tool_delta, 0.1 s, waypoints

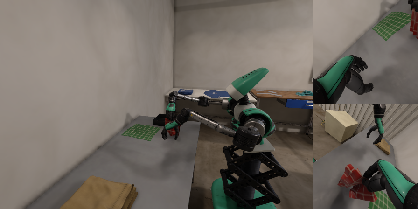R 129 499 1231, 0 100 -2, -28 -2 -96, 0, tips 15 43 122, 18 57 125, 4 57 125, -13 50 122, -27 53 109. L 88 509 931, 0 100 -1, 93 0 -38, 50, tips 15 -14 124, 21 -79 125, 4 -79 125, -13 -79 121, -27 -82 110. Base. Camera 681, 0 29 96, 100 1 0

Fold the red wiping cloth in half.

R500500501501499500500t505526487i502481492m501490495r500501500l500500500 L500499500500500502499t500500500i500499500m500500500r500500500l500500500 B500500500
